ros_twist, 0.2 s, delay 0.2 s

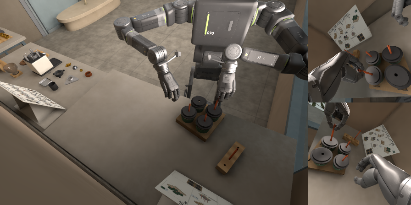R 431 -176 212, 0 0 -100, 70 71 1, 22, tips 15 28 125, 24 65 125, 6 66 125, -10 40 66, -21 39 60. L 389 50 205, 0 2 -100, -100 0 0, 1, tips 15 -37 124, 24 -53 125, 6 -53 125, -10 -40 64, -22 -39 58. Base. Camera 967 -59 847, -58 -24 -78, -28 96 -9

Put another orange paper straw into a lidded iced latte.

right_twist: {linear: {x: 0.000, y: 0.000, z: 0.000}, angular: {x: 0.00, y: 0.00, z: 0.00}}
right_gripper: {position: 0.022}
right_thumb: {thumb_x: 0.000, thumb_y: 0.000, thumb_z: 0.000}
right_index: {index_x: 0.000, index_y: 0.000, index_z: 0.000}
right_middle: {middle_x: 0.000, middle_y: 0.000, middle_z: 0.000}
right_ring: {ring_x: 0.000, ring_y: 0.000, ring_z: 0.000}
right_little: {little_x: 0.000, little_y: 0.000, little_z: 0.000}
left_twist: {linear: {x: 0.000, y: 0.000, z: -0.060}, angular: {x: 0.00, y: 0.00, z: 0.00}}
left_gripper: {position: 0.000}
left_thumb: {thumb_x: 0.000, thumb_y: 0.000, thumb_z: 0.000}
left_index: {index_x: 0.000, index_y: 0.000, index_z: 0.000}
left_middle: {middle_x: 0.000, middle_y: 0.000, middle_z: 0.000}
left_ring: {ring_x: 0.000, ring_y: 0.000, ring_z: 0.000}
left_little: {little_x: 0.000, little_y: 0.000, little_z: 0.000}
cmd_vel: {linear: {x: 0.000, y: 0.000}, angular: {z: 0.00}}
